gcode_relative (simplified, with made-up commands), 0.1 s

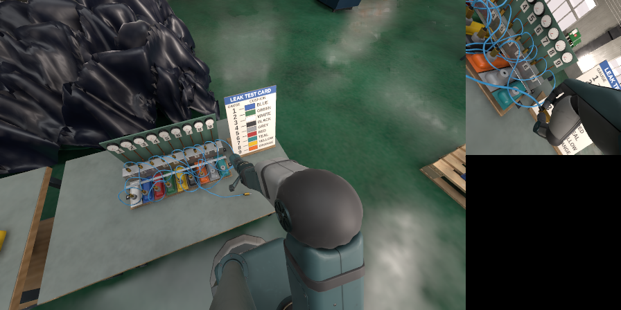R 102 557 931, 19 16 -97, -16 98 13, 3, tips 17 34 106, 18 59 107, 7 45 62. Base. Head 70 60. Camera -37 236 1643, 17 47 -87, 94 -34 0

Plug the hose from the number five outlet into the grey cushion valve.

G91 G1 X-4.5 Y0.9 Z5.2 A1.7 B3.1 C-2.4 S0.1
